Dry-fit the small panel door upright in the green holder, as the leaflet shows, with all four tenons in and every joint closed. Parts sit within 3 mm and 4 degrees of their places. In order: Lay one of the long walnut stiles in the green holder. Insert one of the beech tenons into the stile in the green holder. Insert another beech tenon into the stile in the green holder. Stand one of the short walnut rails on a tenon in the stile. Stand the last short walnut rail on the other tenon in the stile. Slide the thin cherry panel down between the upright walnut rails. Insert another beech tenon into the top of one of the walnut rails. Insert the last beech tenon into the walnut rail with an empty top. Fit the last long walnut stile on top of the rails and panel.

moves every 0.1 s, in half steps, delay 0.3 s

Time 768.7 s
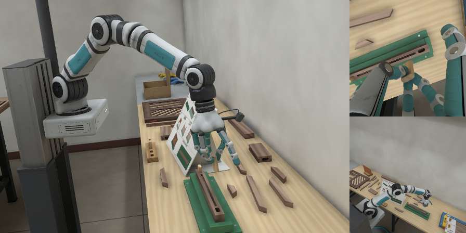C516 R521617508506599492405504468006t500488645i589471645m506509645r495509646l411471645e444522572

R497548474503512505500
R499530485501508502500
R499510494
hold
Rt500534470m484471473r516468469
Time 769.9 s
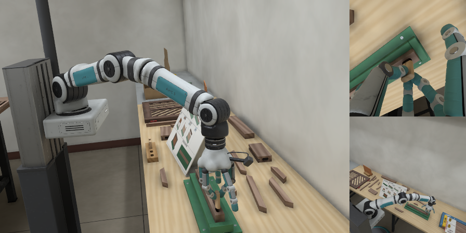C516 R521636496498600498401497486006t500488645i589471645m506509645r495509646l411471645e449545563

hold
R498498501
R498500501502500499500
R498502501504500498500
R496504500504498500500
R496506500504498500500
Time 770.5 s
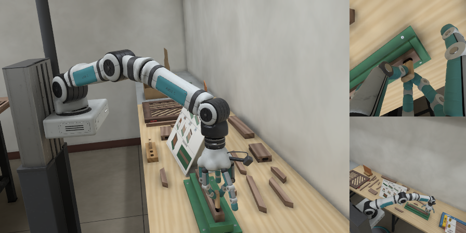C516 R521636497498600499401498486006t500488645i589471645m506509645r495509646l411471645e449545563

R498508501r516467468
R498508501
R497508504
R499508503
R499508503
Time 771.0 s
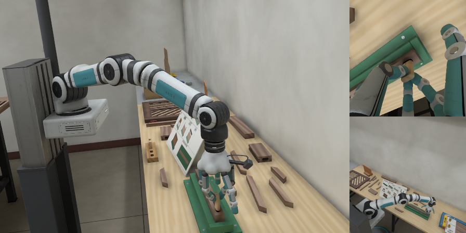C516 R521639496498600502401498485006t500488645i589471645m506509645r494509646l411471645e449548562

R497514504
R497518504
R497522504
R496522502
R496524502m485472474r515467468
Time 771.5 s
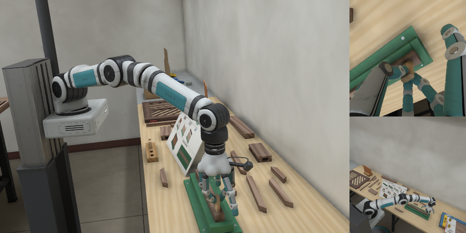C516 R521640496499600502401499485006t500488645i589471645m506509645r494508645l411471645e450549562

R496528502t500536467m481473473r520472471
R496532502
R496536505
R496538505
R496538505
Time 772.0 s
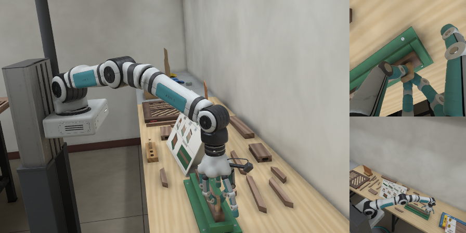C516 R521641496499600501401499485006t500488645i589471645m506509645r495508645l411471645e450550561

R496540505
R495540503
R495542503
R496542505
R496544505
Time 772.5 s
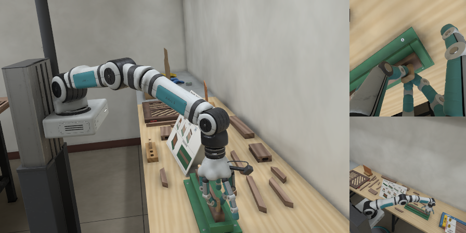C516 R521643496499600501401499485006t500488645i589471645m506509645r495509645l411471645e450552561

R496544505
R495544503
R495540503
R495540503
hold
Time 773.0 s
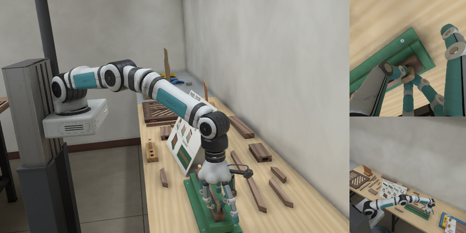C516 R521646496499600501401499485006t500489644i589471645m505510645r495509645l411471645e450553561

hold
R496530502t500520487m490485489r511484488
R496524502t500501500m500499500r500499500
R496512502t500499500m501500500r500501500
R496496502500500500500
R499476503t500500499m500500499r500500499
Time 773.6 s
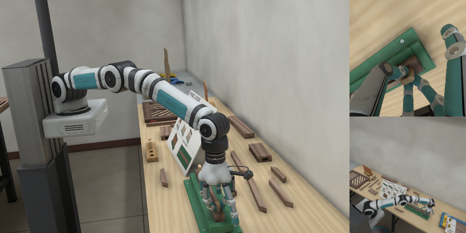C516 R521646496499600501401499485007t500488645i589471645m505510645r495510645l411471645e450554561

R502454504499500498500t500500499m499500499r500500499
R506430506497500495500t500496499i502500499m502503499r498503499l498499499
R513420511492500490500t500490501i512496493m506507500r493508500l489496494
R524416519488502486500t500486502i516495491m508510501r491511501l484495491
R532416526486502483500t500486502i516495490m509511502r491512502l485495490
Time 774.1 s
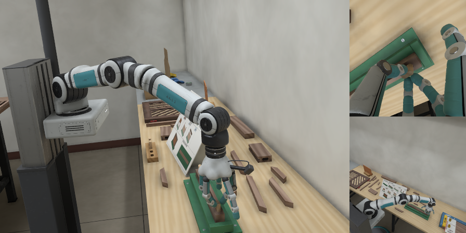C516 R522638496500600501401501485012t500485644i589471645m507512645r493512645l410471645e449546562

R540420531483502477500t500487501i512496491m509511501r492511501l488496491
R543428536481502474500t500488500i508497493m508510500r492510500l491497493
R544438542482502471500t500488500i506498495m508510500r492510500l494498495
R543448545484502470500t500488500m508510500r492510500
R538460541485500472500t500488500m508510500r493510500l498499498
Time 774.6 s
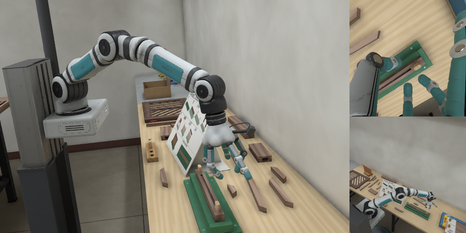C516 R532617503518597486402516486051t500465647i609465633m519527646r481527646l391465632e445523572

R532468537486500475500t500489500m507510500r493510500
R522478527490500482500t500489500i501500499m507510500r493510500
R512488518496500489500t500493500r495507500
R505494509t500497500
hold
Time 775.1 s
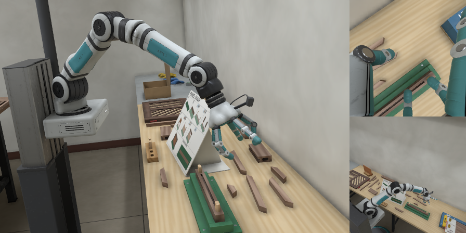C516 R543606512540588474408536483087t500447647i612464630m530541646r470541647l387463629e441510582

Ri502499498
hold
hold
hold
R497500499
hold
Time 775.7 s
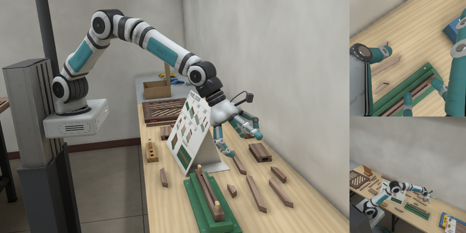C516 R544606513542587473409538483095t500444647i613463629m533545646r467545647l387463629e440510583

hold
hold
B501503500
B505513500
B510526500
B515539500
